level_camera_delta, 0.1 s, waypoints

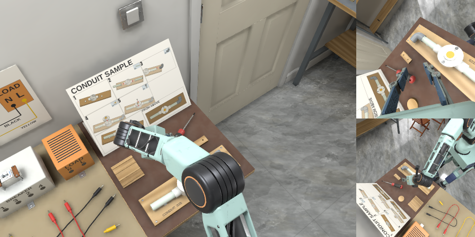R -25 978 505, 47 84 27, 8 27 -96, 52. Camera 1082, -2 84 55, 100 2 0

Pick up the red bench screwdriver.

R493501530502457473500
